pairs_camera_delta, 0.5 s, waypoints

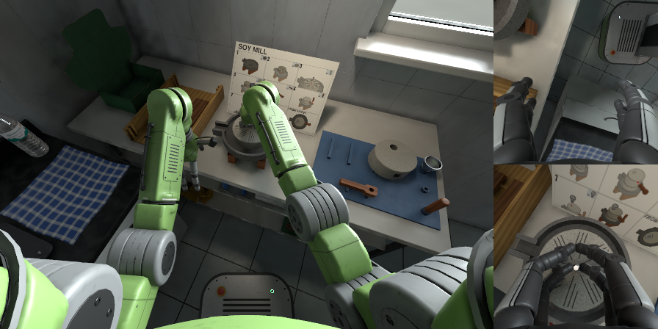R 17 -167 811, -8 0 100, 99 -12 8, 0, tips 19 -7 146, 18 7 146, -18 12 147, -18 -12 147. L -169 7 693, 0 53 85, 2 85 -53, 126, tips 18 74 147, 18 -74 147, -18 -74 147, -18 74 147. Base. Camera 750, 0 -53 -85

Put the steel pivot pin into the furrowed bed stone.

R: position x=+1 y=+0 z=+0 grip=+17 thumb thumb_x=+0 thumb_y=-11 thumb_z=+1 index index_x=+0 index_y=+12 index_z=+1 middle middle_x=+0 middle_y=+6 middle_z=+0 ring ring_x=+0 ring_y=-7 ring_z=+0 | L: position x=+0 y=+0 z=+0 | base forward=+0 left=+0 turn_left=+0.0
